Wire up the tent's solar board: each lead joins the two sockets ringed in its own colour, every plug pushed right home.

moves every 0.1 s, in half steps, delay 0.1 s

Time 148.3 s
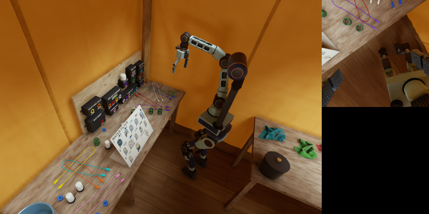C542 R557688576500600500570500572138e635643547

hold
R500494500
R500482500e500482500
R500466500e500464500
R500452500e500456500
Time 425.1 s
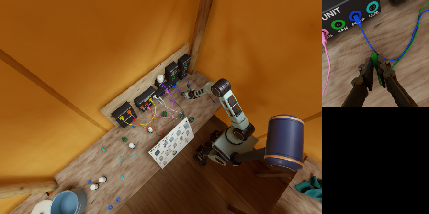C566 R541844441470583548584499554012e584708375

R407510518498480502500
R428518529
R452518533
R480512523502500500500
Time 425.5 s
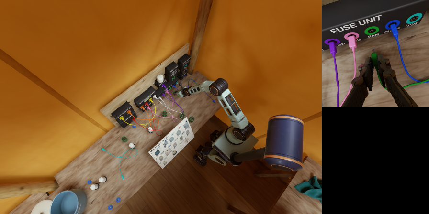C566 R523845445463583542574500567012e584714380

R495504508
hold
hold
hold
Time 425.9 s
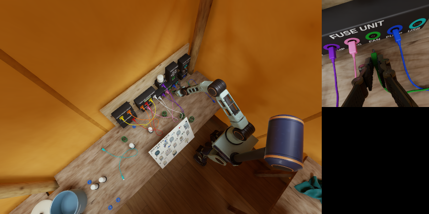C566 R521846447463583542574499567012e582717381

hold
hold
R497502510
R493500521
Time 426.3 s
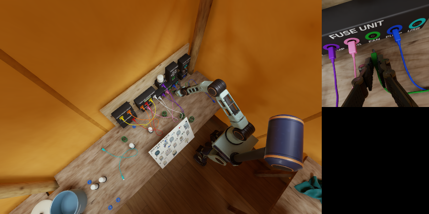C566 R521846447463583542574499567012e582717381

R492500525
R492500523498498502500
R489500519
R489500515
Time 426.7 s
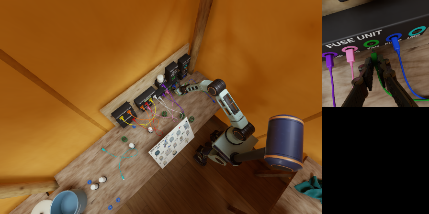C566 R519847452462583541574500567012e583720383

R489498511
R491500509
R491500509
R491500511
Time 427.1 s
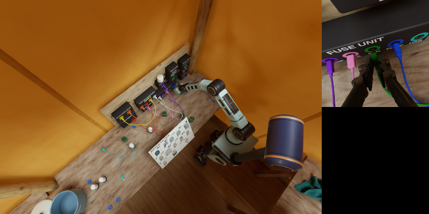C566 R517846454462583541574501568012e582722384

R489500513502500500500
R485500517
R481500521
R478500526
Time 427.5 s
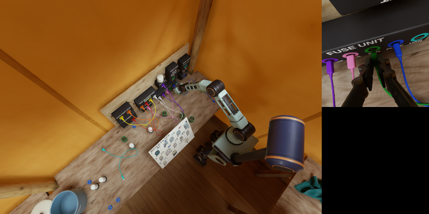C566 R517846454463584540574500567012e581722384

hold
hold
R493502509
R504500494
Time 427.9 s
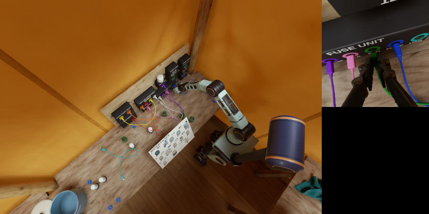C566 R516846455463584540574500568012e581723384

R511500487
R511496489
hold
R498500502
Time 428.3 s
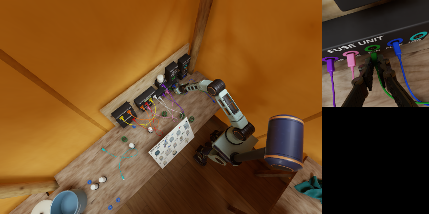C566 R518846453462582542574500567012e582721383

R494502504
R492500507
R493500509
R491500511
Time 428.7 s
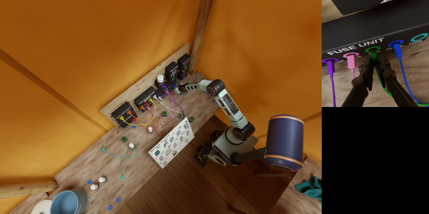C566 R517846454462583541574500568012e582721383

R489498513
R487498515
R485498517
R483498519
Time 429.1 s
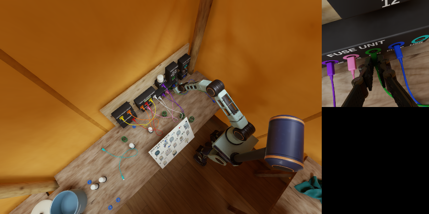C566 R516846455463584540574500568012e581723384

hold
hold
R494500506
R500502502502500502523
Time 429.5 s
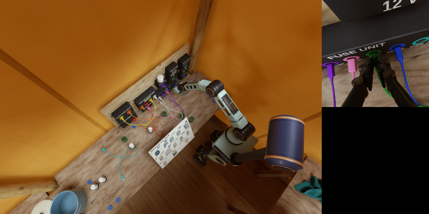C566 R515846456463584540574500568012e581723384

R500502500502500502500
hold
hold
hold
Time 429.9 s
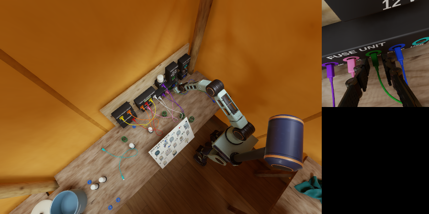C566 R515846456462583541574500568035e581723384

hold
R502496500
R512478493
R527462482500502500500
R554464462500510500500
